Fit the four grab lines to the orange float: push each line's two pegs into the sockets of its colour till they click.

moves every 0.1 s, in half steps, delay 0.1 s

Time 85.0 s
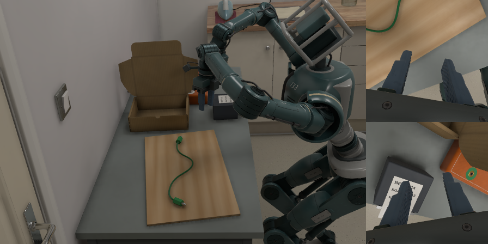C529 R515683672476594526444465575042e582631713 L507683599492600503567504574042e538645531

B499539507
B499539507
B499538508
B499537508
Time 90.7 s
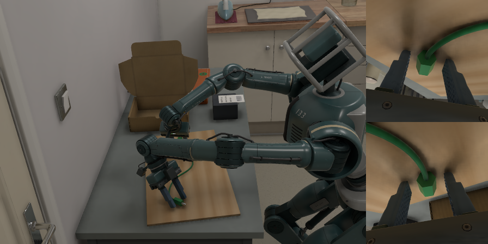C529 R480730619512583554402500522045e536666627 L477728522539585466565500576043e518669501

R500500500500500500464 L500500500500500500466
hold
hold
R500496500 L500496500
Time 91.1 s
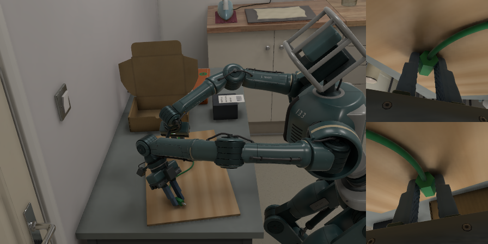C529 R480730619512583554402500522022e536666627 L477728522539585466565500576022e518669501

R502480499495502503500 L503480501502498503500
R504458500491506508500 L507458503504494510500
R511440498485510514500 L513440506504490521500
R516434495480514517500e528440549 L521434511505486527500
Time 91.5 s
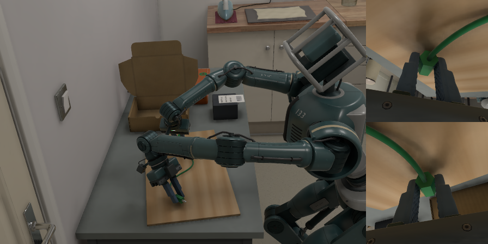C529 R480725619511585551403498523022e537662629 L478724522537587468564501577022e519666498

R521436492476516522500 L529436513507484531500
R525440492476518522500 L535442516507486531500
R530444491475516520500 L541444517507486531500
R531446490475516520500 L545446519507484531500e542452453
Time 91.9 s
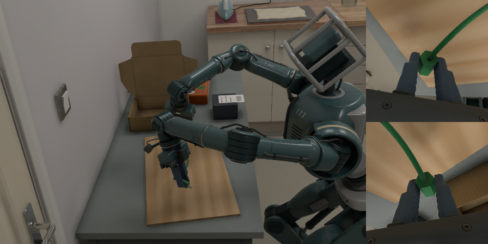C529 R484712618502593536407488536022e544650642 L484711525519595475554511584022e526653485

R535446488476516522500 L551448523507484531500e543452459
R538446489476516522500 L555448525507484531500
R541448487477516519500 L562448528507486531500
R545448486477516519500 L565450530507486531500
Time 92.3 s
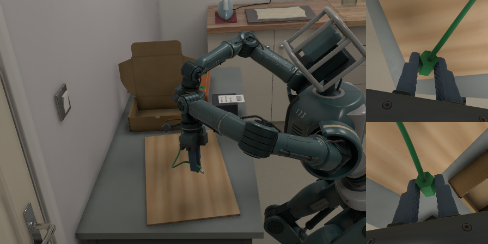C529 R491700616489598519415481549022e554642655 L495699530498598481540518590022e535643476

R547448485476516522500 L571450532507484531500
R550450486478516521500 L573452531508484528500
R544460487480512517500 L564460529507488524500e538460500
R533470489484510512500 L550470521504490518500
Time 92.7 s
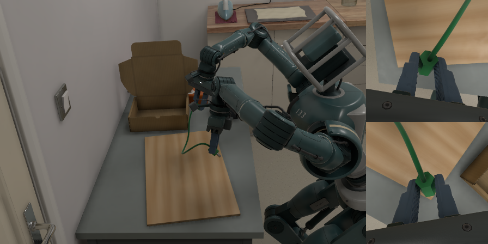C529 R500690613476597505424478561022e566638666 L508689536480597484527521594022e544635472

R517484494 L528484511502494511500
hold
R499500498500500500500
L498500501
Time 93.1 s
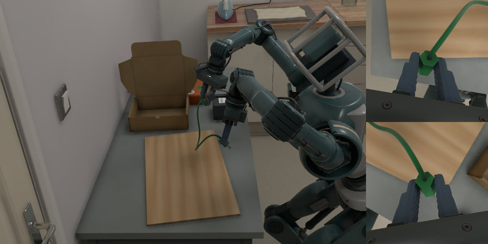C529 R506684611469595498429478568022e570637670 L517684539469594486519521596022e548630473

hold
hold
hold
hold
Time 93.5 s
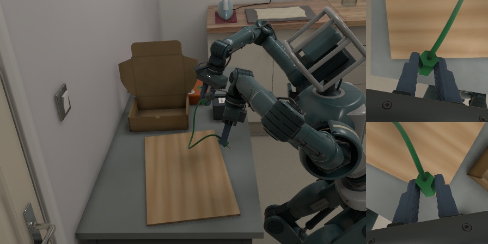C529 R506684611469595498430478568022e570637670 L517684539470594486519521596022e548630473

R499500503
hold
hold
hold
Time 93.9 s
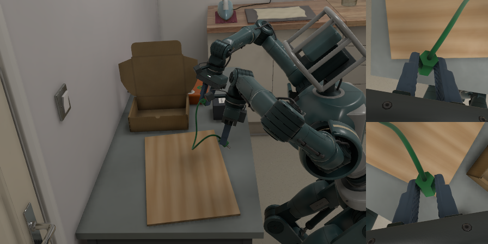C529 R506684611469595498430478568022e571637670 L517684539470594486519521596022e548630473

hold
hold
hold
hold
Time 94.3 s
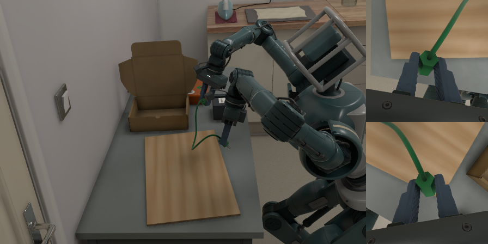C529 R506684611469595498430478568022e570637670 L517684539470594486519521596022e548630473

hold
B500497497
B501491491
L501500502 B501485484
